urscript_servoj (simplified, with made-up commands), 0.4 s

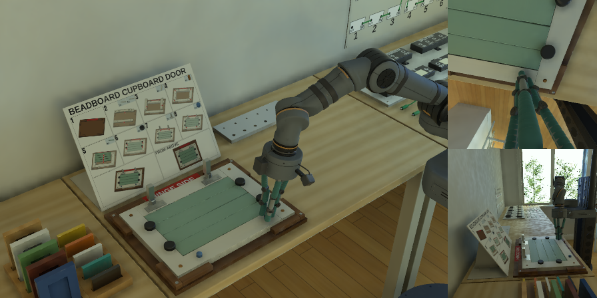R joints -17 -59 51 66 -16 62 7, 339 552 832, 4 17 -98, 78 -62 -8, 14. Torso joints 665. Base. Camera -554 1390 1906, 64 -50 -58, -61 -79 0
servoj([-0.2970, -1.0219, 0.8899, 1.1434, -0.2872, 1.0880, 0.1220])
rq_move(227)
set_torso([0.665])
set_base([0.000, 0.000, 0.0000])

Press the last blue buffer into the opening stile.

servoj([-0.2960, -1.0218, 0.9139, 1.1410, -0.2784, 1.0644, 0.1278])
rq_move(239)
